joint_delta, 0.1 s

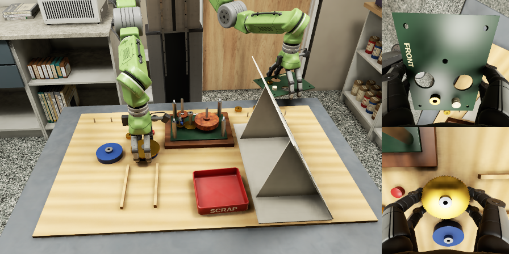R joints -3 31 33 22 33 -104 40, 638 -171 24, 0 0 -100, 100 -9 0, 79, tips 19 -48 146, 18 47 147, -18 43 147, -18 -42 147. L joints 31 -29 70 64 50 -134 -147, 395 382 66, 0 0 -100, 97 25 0, 126, tips 18 74 145, 18 -76 144, -18 -76 144, -18 73 145. Torso joints 795. Base. Camera 1405 -113 698, -78 10 -61, 14 99 -2

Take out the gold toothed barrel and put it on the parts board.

R501496505501502497501501t500499500i500501500m500501500r500500500 L500497504501503496502493t500449504i500567501m500569501r500436501 B500500500
